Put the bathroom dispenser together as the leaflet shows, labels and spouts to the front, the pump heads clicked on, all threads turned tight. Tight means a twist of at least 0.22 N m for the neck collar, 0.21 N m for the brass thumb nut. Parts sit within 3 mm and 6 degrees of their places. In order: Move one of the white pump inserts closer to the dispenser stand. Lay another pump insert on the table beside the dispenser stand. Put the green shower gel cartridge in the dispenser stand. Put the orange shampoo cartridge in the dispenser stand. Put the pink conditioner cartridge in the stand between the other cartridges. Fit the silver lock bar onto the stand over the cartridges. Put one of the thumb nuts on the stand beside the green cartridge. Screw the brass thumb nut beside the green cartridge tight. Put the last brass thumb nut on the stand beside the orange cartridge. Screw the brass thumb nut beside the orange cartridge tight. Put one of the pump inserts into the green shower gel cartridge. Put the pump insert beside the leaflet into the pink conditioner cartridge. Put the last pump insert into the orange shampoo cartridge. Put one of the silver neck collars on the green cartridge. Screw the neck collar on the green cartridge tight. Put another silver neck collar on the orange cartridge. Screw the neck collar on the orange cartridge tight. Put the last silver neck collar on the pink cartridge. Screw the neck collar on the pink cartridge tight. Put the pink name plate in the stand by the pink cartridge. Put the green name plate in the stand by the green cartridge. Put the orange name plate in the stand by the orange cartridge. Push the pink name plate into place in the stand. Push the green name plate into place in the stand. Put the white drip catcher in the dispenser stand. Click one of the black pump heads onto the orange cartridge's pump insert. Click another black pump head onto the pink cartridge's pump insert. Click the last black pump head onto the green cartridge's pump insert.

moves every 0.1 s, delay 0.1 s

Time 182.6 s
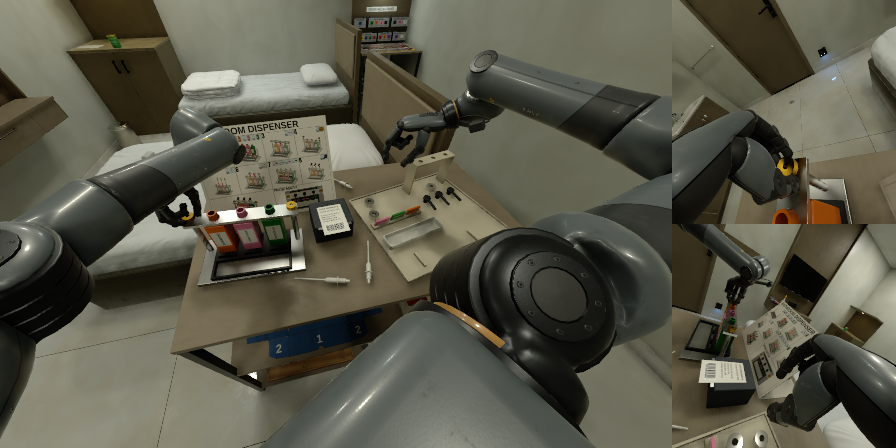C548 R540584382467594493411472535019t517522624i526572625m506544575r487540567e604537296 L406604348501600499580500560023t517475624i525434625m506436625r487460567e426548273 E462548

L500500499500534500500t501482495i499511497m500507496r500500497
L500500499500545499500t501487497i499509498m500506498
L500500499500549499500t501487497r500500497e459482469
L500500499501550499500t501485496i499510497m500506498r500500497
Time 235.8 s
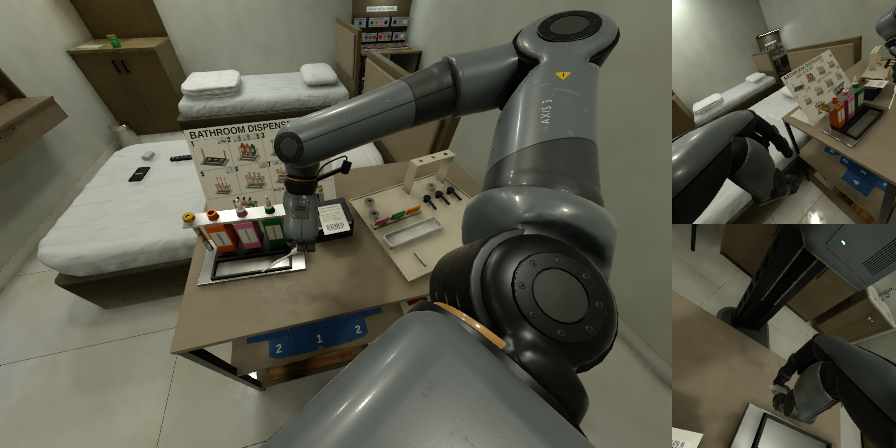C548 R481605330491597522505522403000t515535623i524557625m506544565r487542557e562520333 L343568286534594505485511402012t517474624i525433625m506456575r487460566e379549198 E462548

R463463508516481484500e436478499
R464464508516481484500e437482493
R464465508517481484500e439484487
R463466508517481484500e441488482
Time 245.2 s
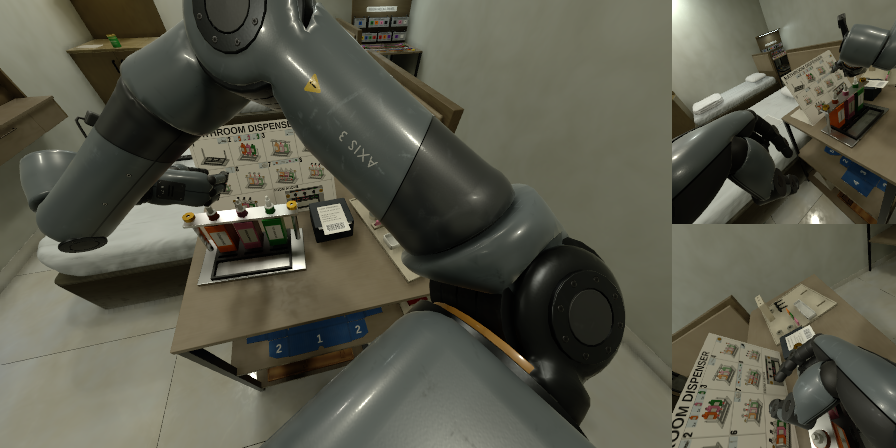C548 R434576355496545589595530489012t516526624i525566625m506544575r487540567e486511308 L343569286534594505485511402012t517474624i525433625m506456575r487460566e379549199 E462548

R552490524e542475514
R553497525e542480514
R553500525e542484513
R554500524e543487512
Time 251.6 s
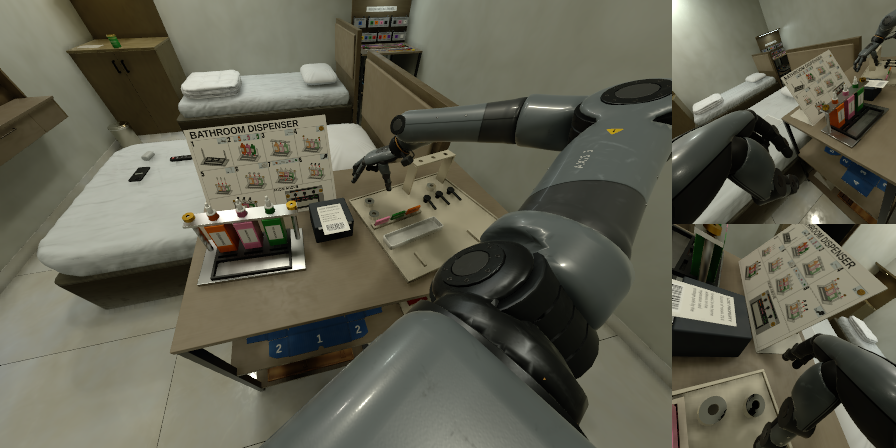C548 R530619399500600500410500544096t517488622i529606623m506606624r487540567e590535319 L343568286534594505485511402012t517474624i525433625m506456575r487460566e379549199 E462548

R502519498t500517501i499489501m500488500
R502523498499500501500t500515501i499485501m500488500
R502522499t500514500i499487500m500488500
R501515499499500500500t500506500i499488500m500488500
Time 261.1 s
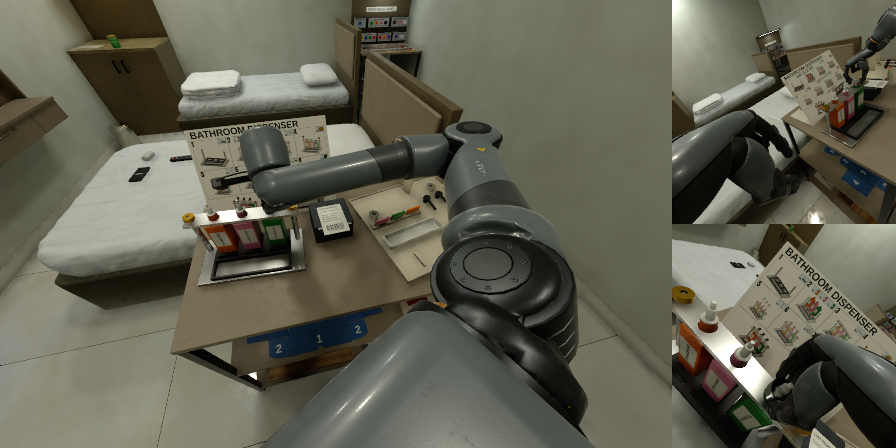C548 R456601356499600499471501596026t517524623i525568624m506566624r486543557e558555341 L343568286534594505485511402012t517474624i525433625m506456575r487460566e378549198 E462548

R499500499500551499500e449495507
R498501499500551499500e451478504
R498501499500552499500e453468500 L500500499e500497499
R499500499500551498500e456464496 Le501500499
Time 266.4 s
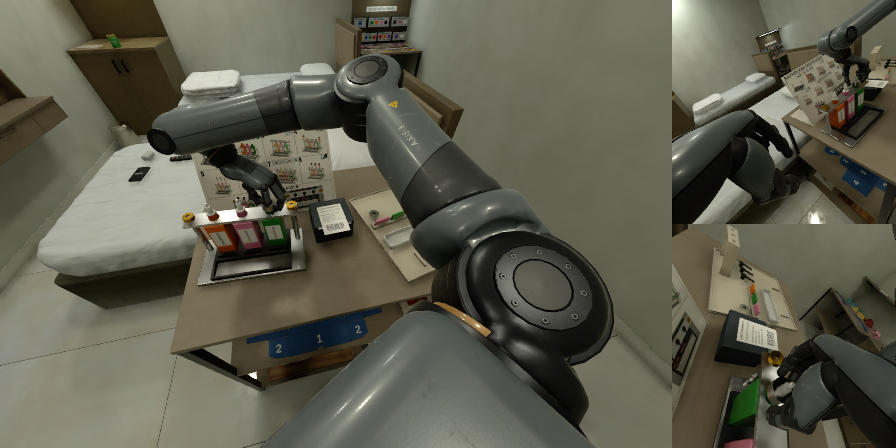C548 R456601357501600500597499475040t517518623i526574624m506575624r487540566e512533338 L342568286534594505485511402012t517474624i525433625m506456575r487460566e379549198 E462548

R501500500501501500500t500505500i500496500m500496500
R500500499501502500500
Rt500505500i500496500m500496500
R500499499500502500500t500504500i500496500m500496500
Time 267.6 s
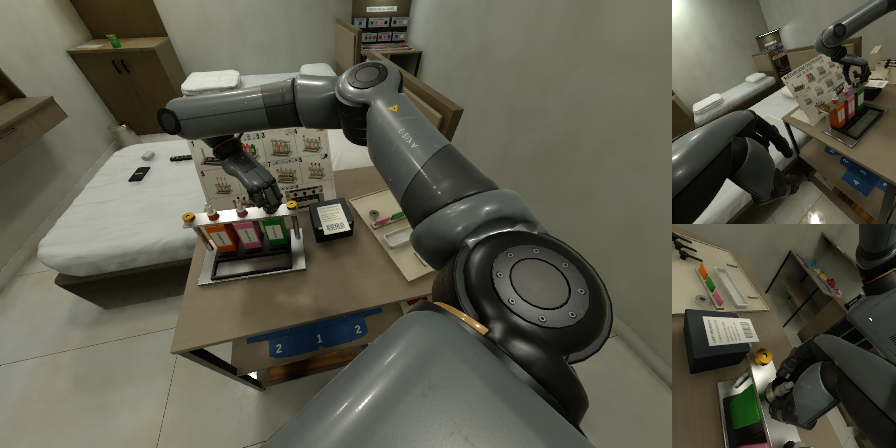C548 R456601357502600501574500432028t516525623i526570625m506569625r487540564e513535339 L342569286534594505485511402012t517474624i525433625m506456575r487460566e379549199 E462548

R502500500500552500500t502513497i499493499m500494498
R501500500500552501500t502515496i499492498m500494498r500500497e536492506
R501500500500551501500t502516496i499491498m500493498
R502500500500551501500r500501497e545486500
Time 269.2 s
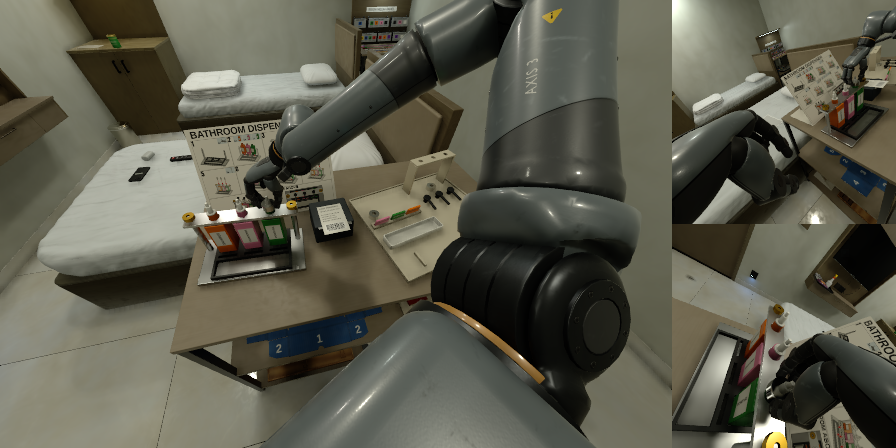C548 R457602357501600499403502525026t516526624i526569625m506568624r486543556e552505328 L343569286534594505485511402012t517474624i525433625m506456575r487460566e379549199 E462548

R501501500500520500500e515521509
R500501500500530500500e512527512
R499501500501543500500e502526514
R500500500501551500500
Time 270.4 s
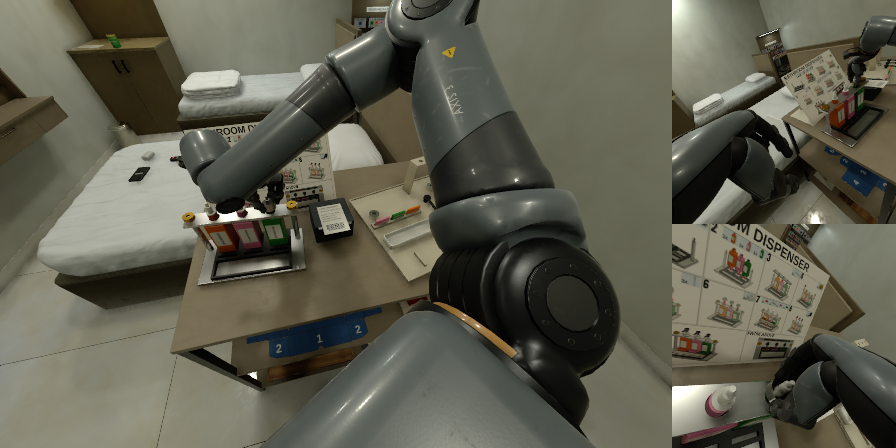C548 R456602357500600501555499583026t516526624i526569625m506568624r486543556e525515334 L343568286534594505485511402012t517474624i525433625m506456575r487460566e379549198 E462548

R500500499499536500500
R500500499499522500500
hold
hold
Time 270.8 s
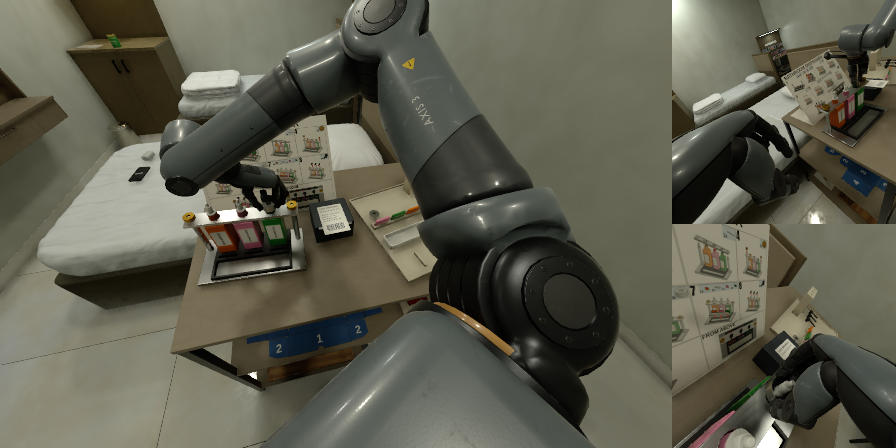C548 R456602357501600502590499544026t516526624i526569625m506568624r486543556e514517333 L343569286534594505485511402012t517474624i525433625m506456575r487460566e379549198 E462548

hold
hold
R500500500500499500500t503515496i499491498m500493498
R500500500500498500500t501506498i500496499m500497499
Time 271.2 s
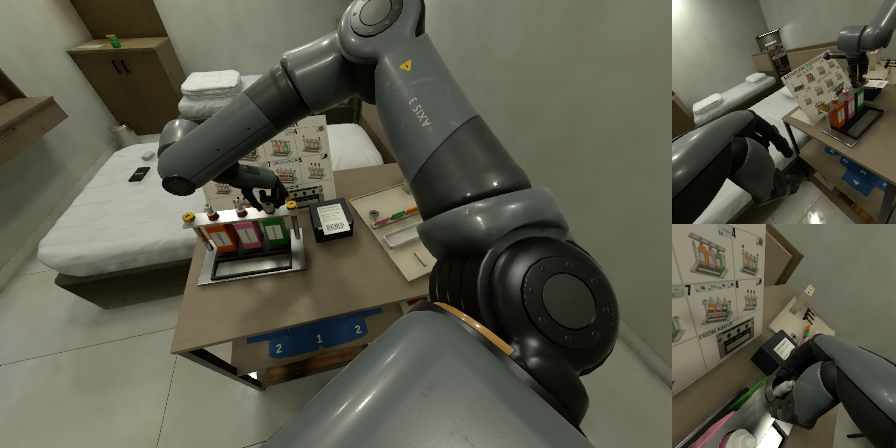C548 R456602357501600501590498543026t516526624i526569625m506568624r486543556e514517333 L343569286534594505485511402012t517474624i525433625m506456575r487460566e379549198 E462548

R500500500500497500500t500499500i500501500m500501500
R500500500500495500500
R500500500500488500500t500499500i500502500m500502500e506494499
R500500500500478500500t500498500i500502500m500502500
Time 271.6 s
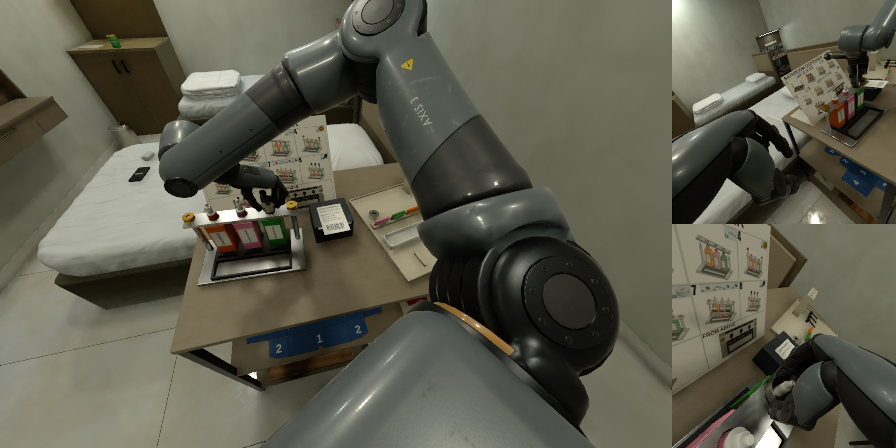C548 R456602357501600502588498547029t517524624i526571625m506569624r486543556e515517333 L343569286534594505485511402012t517474624i525433625m506456575r487460566e379549199 E462548

R501500499500464500500t500495500i500504500m500505500
R501500500500454500500t500495500i500504500m500506500r500499505e533490503
R501500499499450500500i500502500
R501500499499449500500m500501500r500499505
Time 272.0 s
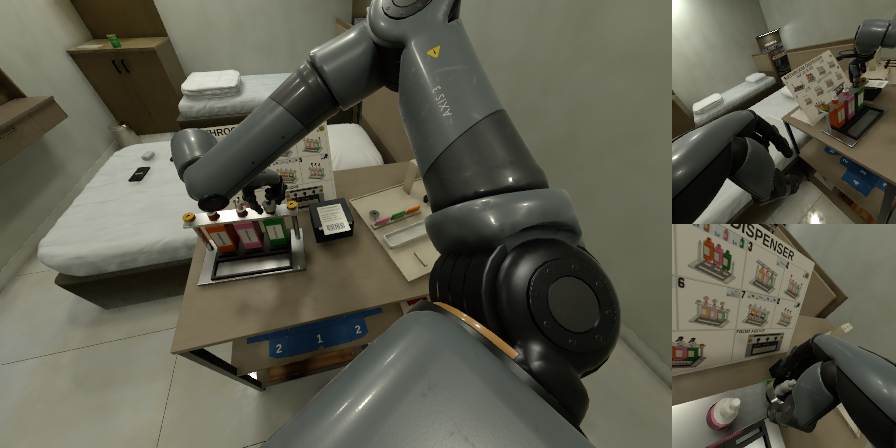C548 R456602357501600501554498584037t517520624i526575625m506574624r487542557e524513333 L343569286534594505485511402012t517474624i525433625m506456575r487460566e379549199 E462548

R502500500500449500500i500499500r500499505e549501502
R502500500500449501500r500499505
R501500499499449501500r500499504
R502500501500449500500e548518498
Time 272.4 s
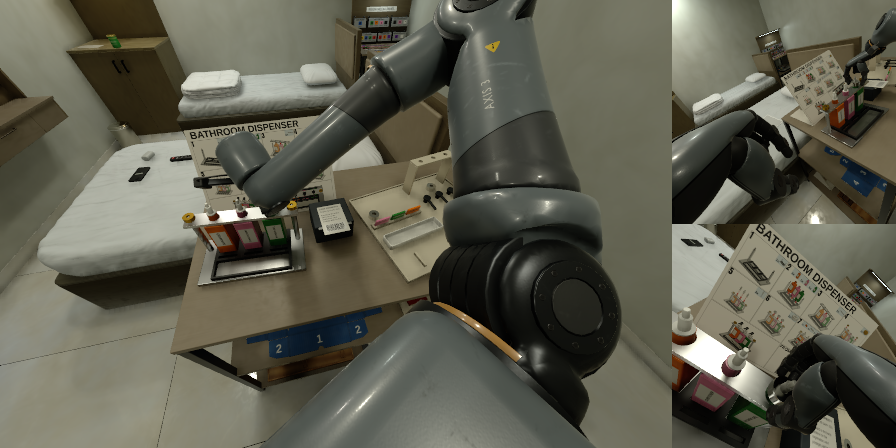C548 R456602356501600500478500598040t517519624i526575625m506575624r487541564e544514334 L343569286534594505485511402012t517474624i525433625m506456575r487460566e379549198 E462548

R502500502500451500500r500500501
R501500502499453500500
R501500502499460501500
R500500502499468501500e500492496
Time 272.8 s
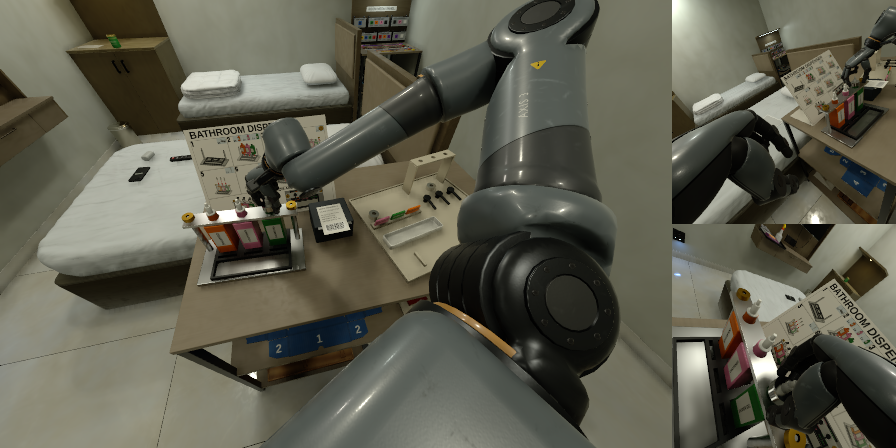C548 R457602356502600500417502556040t517519624i526575625m506575624r487540566e560519333 L342568286534594505485511402012t517474624i525433625m506456575r487460566e378549198 E462548

R500500502500472500500
R500499503501472500500e498506504
R500500502500471500500e501520509
R501501501500470499500e499526512
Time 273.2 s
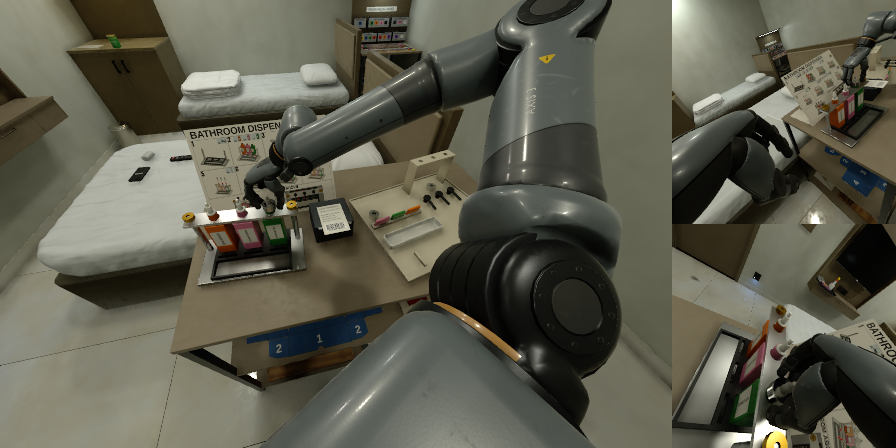C548 R457602357501600500401501513040t517519624i526575625m506575624r487540566e560518333 L343569286534594506485511402012t517474624i525433625m506456575r487460566e379549199 E462548

R500500500500468500500e494527513
R500500500500461500500
R500500500500453500500
R499499499499449500500
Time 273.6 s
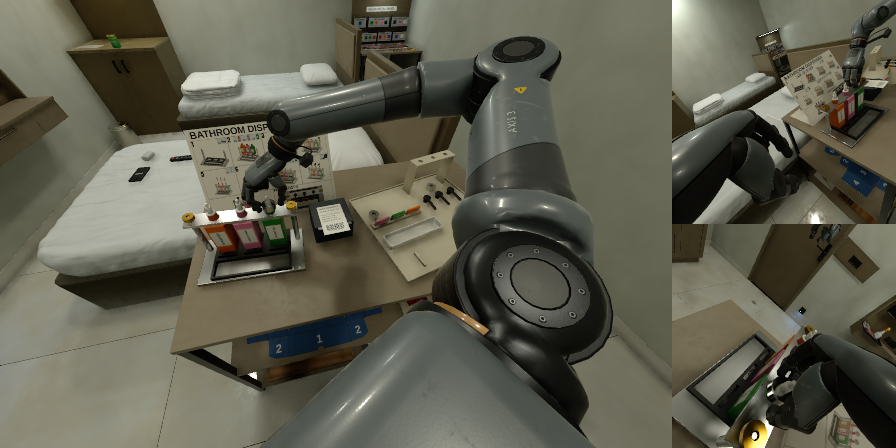C548 R457603357502600500407501463040t517519624i526575625m506575624r487540566e557529338 L342569286534594505485511402012t517474624i525433625m506456575r487460566e378549198 E462548

R499499500499448499500
R499500500500448499500e450513508
R499500500501449499500
R499499500501449499500
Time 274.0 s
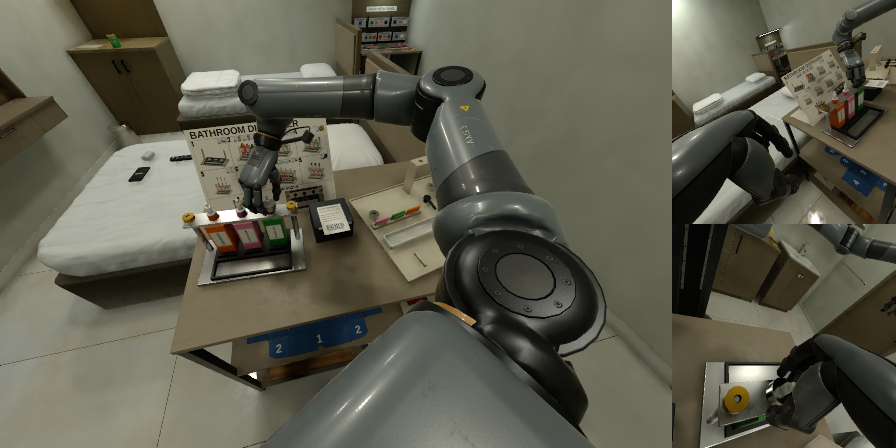C548 R457602357501600499460500408040t517519624i526575625m506575624r487540566e539537343 L343569286534594505485511402012t517474624i525433625m506456575r487460566e379549198 E462548

R499500500501448499500e454503495
R499500500501448499500
R499499500502448499500e465499493
R499500500502448499500e473491491
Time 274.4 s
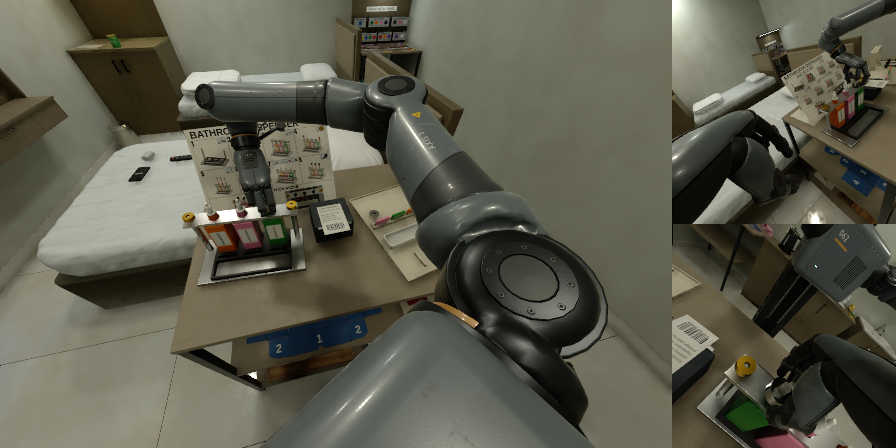C548 R456602357500600499536499407040t517519624i526575625m506575624r487540566e521540342 L343569286534594505485511402012t517474624i525433625m506456575r487460566e379549198 E462548

R500499500502449499500e481486492
R500498500502455499500e489483493
R500499500502464499500e495485495
R500499501502479499500
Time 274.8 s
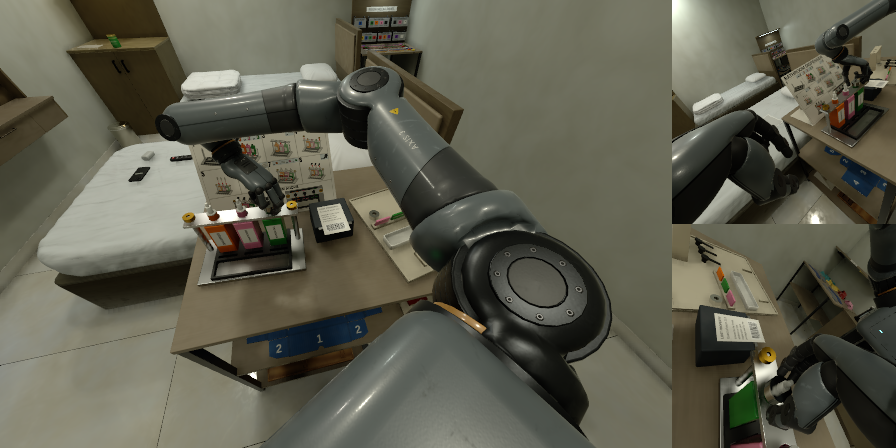C548 R456602357501600500590499456040t517519624i526575625m506575624r487540566e513535339 L343569286534594505485511402012t517474624i525433625m506456575r487460566e379549199 E462548

R500500501501492500500
hold
hold
R501499500500502500500t500502500i500498500m500499500
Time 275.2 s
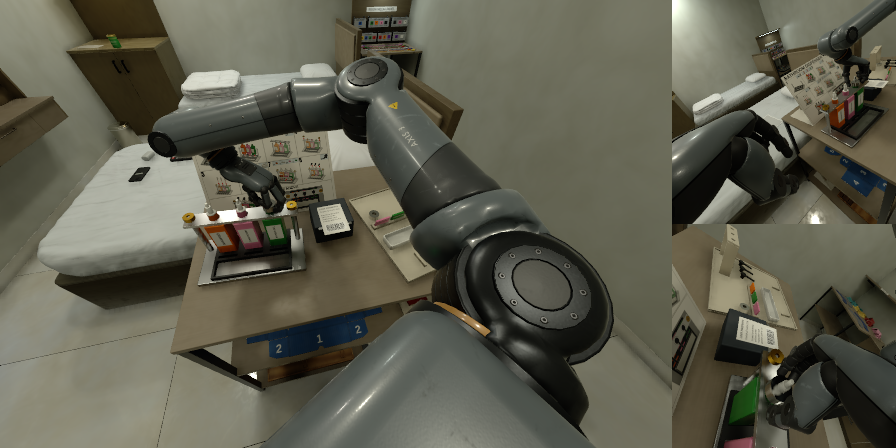C548 R456602357501600501597499475040t517519624i526575625m506575624r487540566e512534338 L343569286534594505485511402012t517474624i525433625m506456575r487460566e379549198 E462548

R501499501t500505500i499494500m500495500
R501499501500502500500
R500500500500502500500t500505500i499494500m500495500
R500500500500503500500t500504500i500499500m500495500
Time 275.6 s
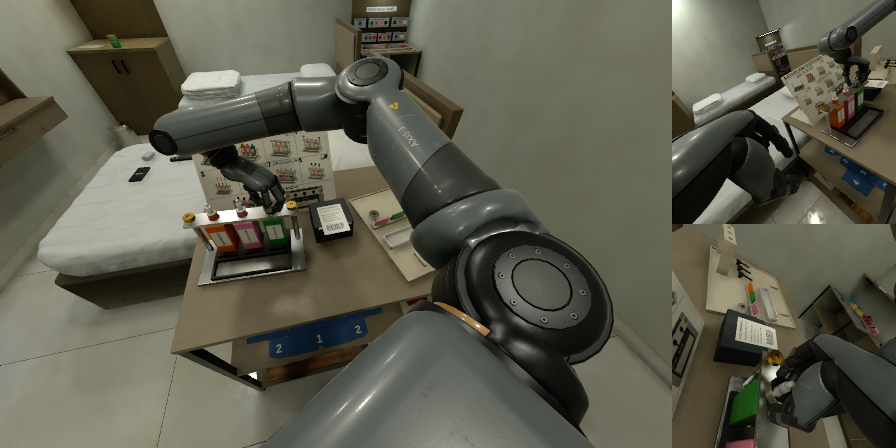C548 R456602357501600501596499472032t517522624i526571625m506571624r487540566e512534338 L343569286534594505485511402012t517474624i525433625m506456575r487460566e379549198 E462548

R500500500500505500500t500499500m500495500
R500500500500512500500t500501500i500497499m500501500
R500500501500522500500t501508499i499493499m500498499r500500499
R500500501500535500500t502515497i499491498m500495498r500500497e500502501
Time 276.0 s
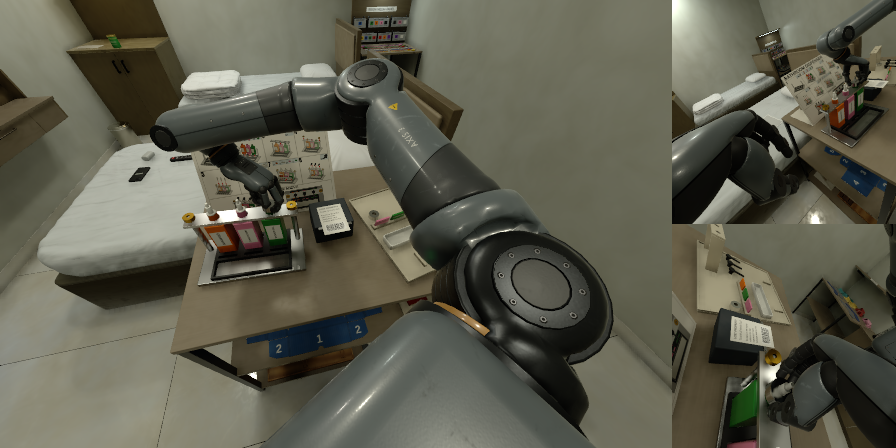C548 R456602357501600501593499462030t516522624i526570625m506568625r487540566e512534338 L343569286534594505485511402012t517474624i525433625m506456575r487460566e379549199 E462548

R501500501500545500500i499493499
R501500501500550500500t502514496i499493498m500493497r500500497e515500505
R501500501500552500500t503515496i499492498m500493497r500500497
R501500501500552500500t503517495i499490497m500492497e532494506
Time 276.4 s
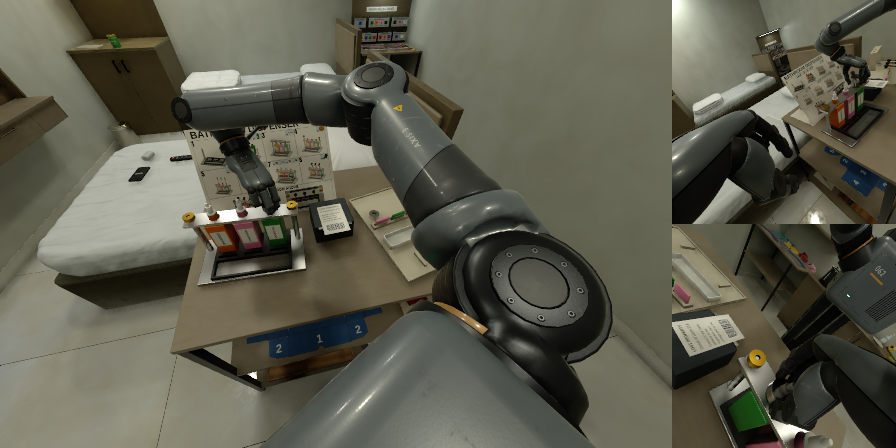C548 R456602357502600501552500415027t516525623i525568625m506569624r487540564e516535339 L343569286534594505485511402012t517474624i525433625m506456575r487460566e379549198 E462548

R502500500500551501500t503518495r500500497
R501500500500551501500r500500497
R501500500500551501500
R501500500500551501500r500501497
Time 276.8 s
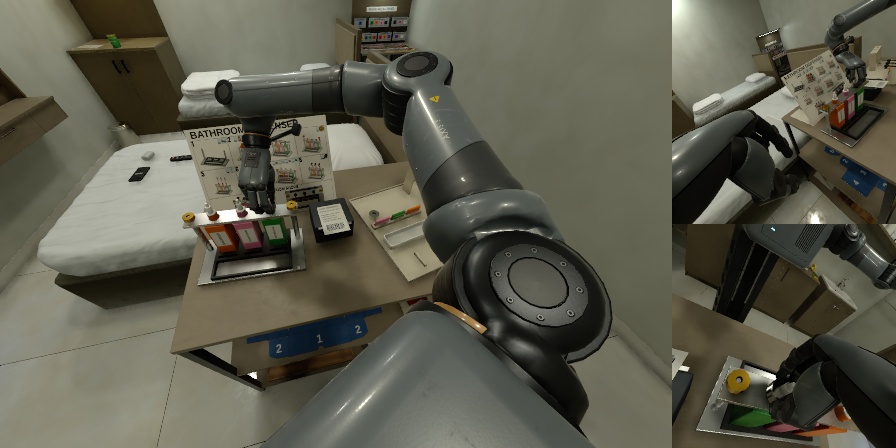C548 R456602357503600500477501403027t516525623i525568625m506568624r487541560e532532342 L342569286534594505485511402012t517474624i525433625m506456575r487460566e379549198 E462548

R501500500500551501500
R501501500501551500500e541482488
R502501500501549500500
R502501500501541501500t503517496r500501499e523478485
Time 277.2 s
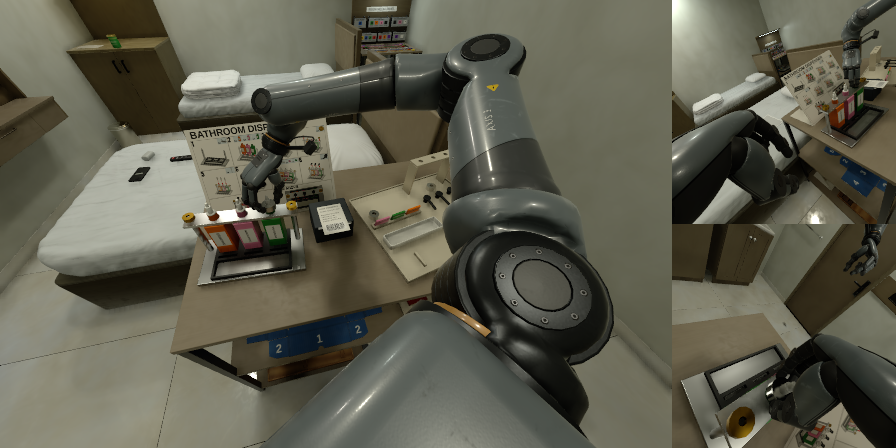C548 R456603357503600499415502448026t516525623i525568625m506568624r487541557e551527339 L342569286534594505485511402012t517474624i525433625m506456575r487460566e379549199 E462548

R501501500501533501500
R500501500501530500500
R500501500500529500500
R501500499500526500500e501485492
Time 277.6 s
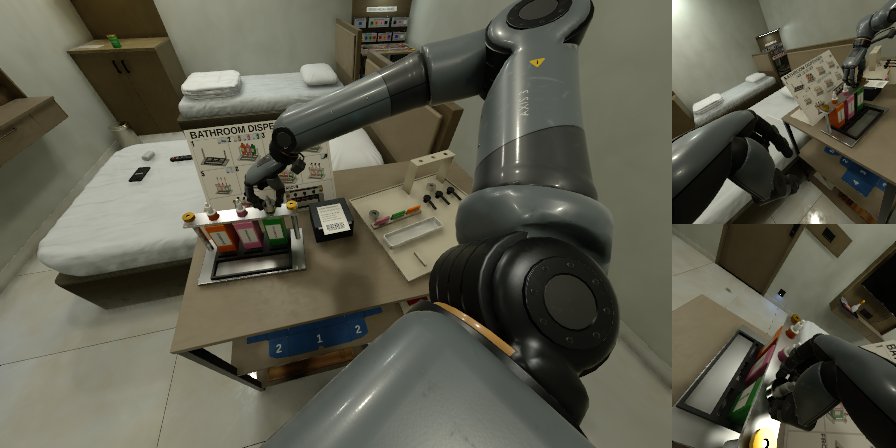C548 R457602357502600499400502501027t517525623i525568625m506568624r486542556e557517333 L343568286534594505485511402012t517474624i525433625m506456575r487460566e379549199 E462548

R501501499500525500500e507500498
R501501499500525500500e510513503
R501500499500530500500t502516496e510521507
R501500500501540500500t502517496e501521510
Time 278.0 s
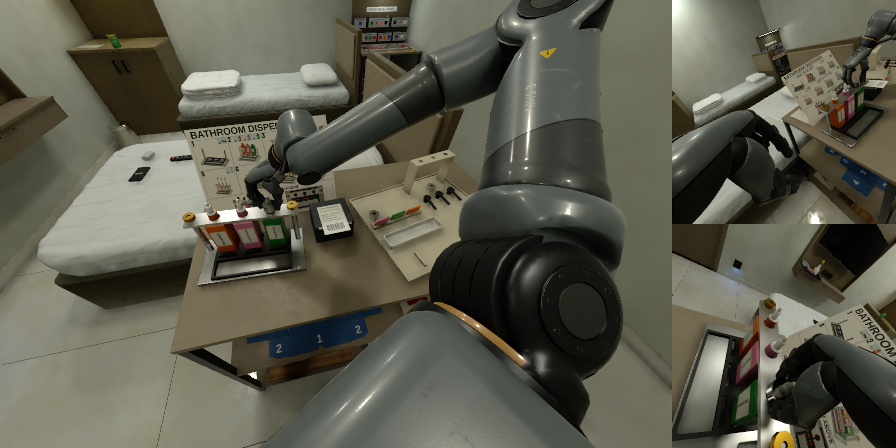C548 R457602357502600499408502538026t516525623i525568625m506568624r486542556e560516332 L343569286534594505485511402012t517474624i525433625m506456575r487460566e379549199 E462548

R500500501501549500500
R500500500501552500500
R500500500501552500500
R499500500500552500500e453493505
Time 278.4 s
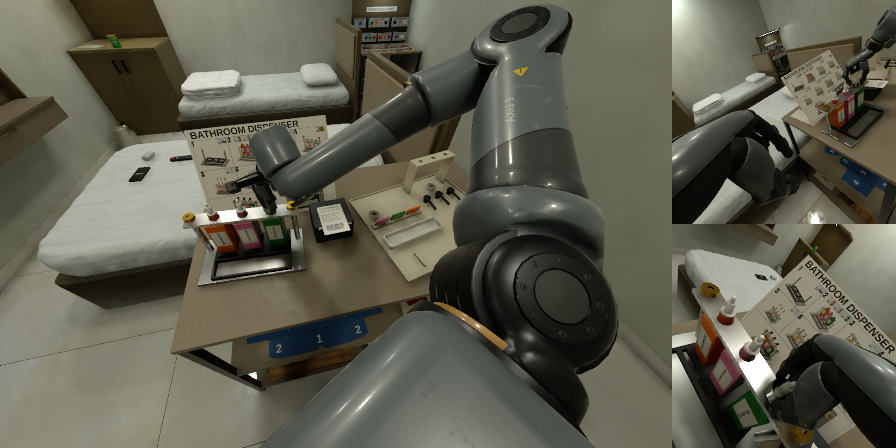C548 R457603356501600500453501588026t516525623i525568625m506568624r486542556e554521336 L343569286534594505485511402012t517474624i525433625m506456575r487460566e379549198 E462548

R499500500500552500500
R499500500501551500500e451497500
R500500500500551500500e453498497
R500500500500552500500e455499494
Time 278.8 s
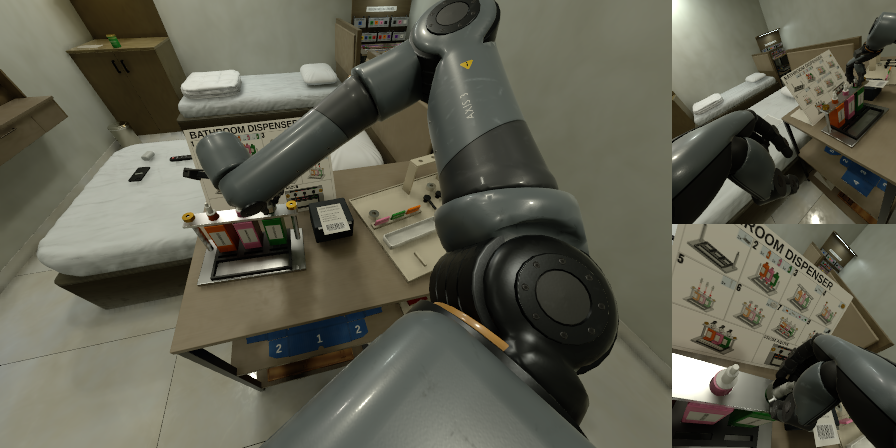C548 R456602357500600501529499596026t516525623i525568625m506568624r486542556e533519337 L343569286534594505485511402012t517474624i525433625m506456575r487460566e379549198 E462548

R499500500500548500500
R499500500500540499500
R500500500500528499500e480501494
R500500500500514500500
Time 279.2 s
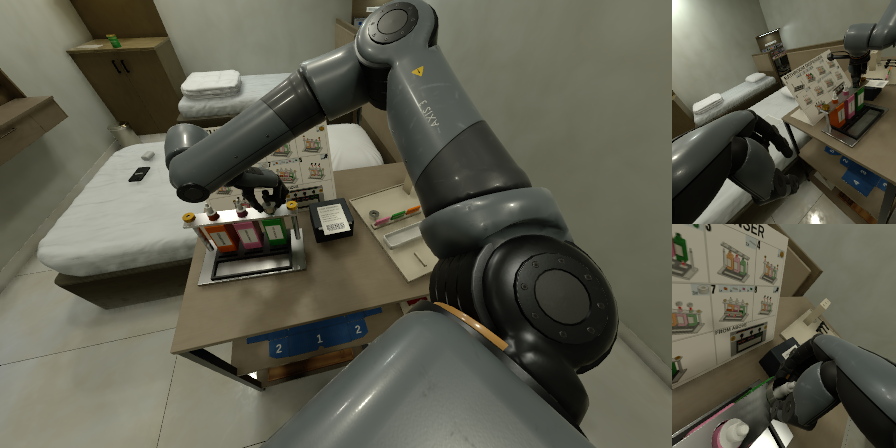C548 R456603357501600501585499553026t516525623i525568625m506568624r486542556e518521336 L343569286534594505485511402012t517474624i525433625m506456575r487460566e379549198 E462548

Rt503513497i499492498m500494498
Rt503512497i499493498
hold
R500500500500499500500t502507498i500496499m500497499
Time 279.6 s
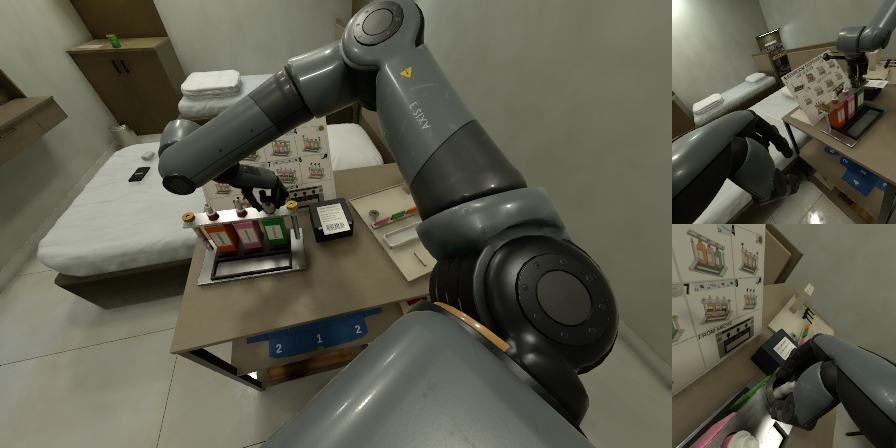C548 R456602357501600501591499542027t516525623i525568625m506568624r486542556e515520334 L342568286534594505485511402012t517474624i525433625m506456575r487460566e379549199 E462548

R500500500500498500500t500501500i500499500m500499500
R500500499500498500500t499500500i500501500m500501500
R500500499500497500500t499499500i500501500m500502500
R500500500500493500500t500499500i500502500m500502500
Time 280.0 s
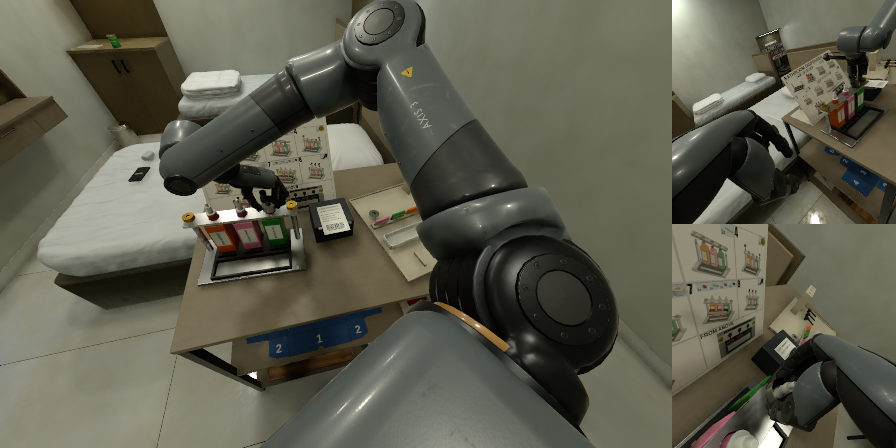C548 R456602357501600501590499544029t516523623i526569625m506569624r486542556e515520334 L343568286534594505485511402012t517474624i525433625m506456575r487460566e379549198 E462548

R500500500500485500500t500497500i500502500m500503500
R501500500500473500500t500495500i500504500m500505500r500499503
R501499500500460500500t500496500i500504500r500498506e527490502
R501499500500452501500m500502500r500498508
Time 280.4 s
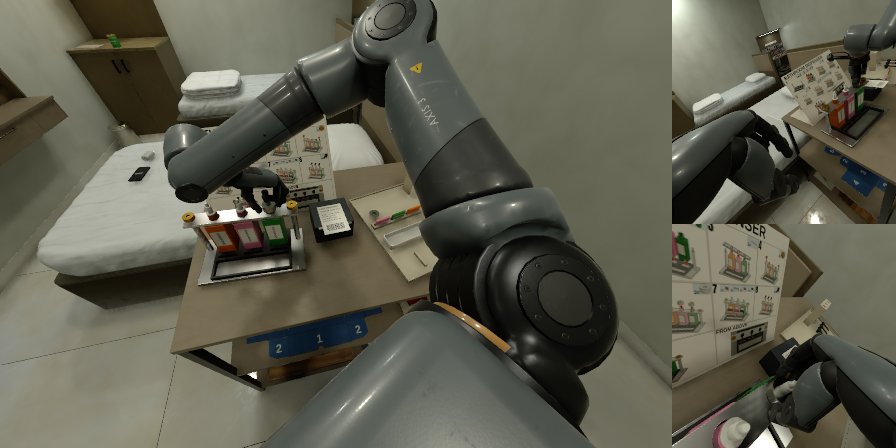C548 R456602357501600501576499565035t516521623i526572625m506573624r487542557e519519335 L343569286534594505485511402012t517474624i525433625m506456575r487460566e379549198 E462548

R501500499500449501500t501500500i500501500e543494503
R502500499500448500500r500500504
R501500500500448500500r500500503
R501500500499448500500e550506498
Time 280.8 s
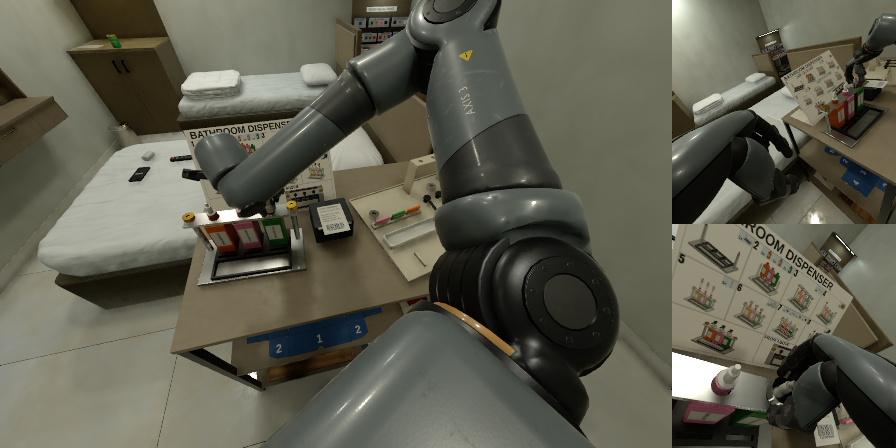C548 R456602357501600500510499599039t517519623i526575625m506575624r487540565e537516336 L343568286534594505485511402012t517474624i525433625m506456575r487460566e379549199 E462548

R502500500499448500500
R502500501500450501500
R502500501499454501500e529504492
R501500502499458501500
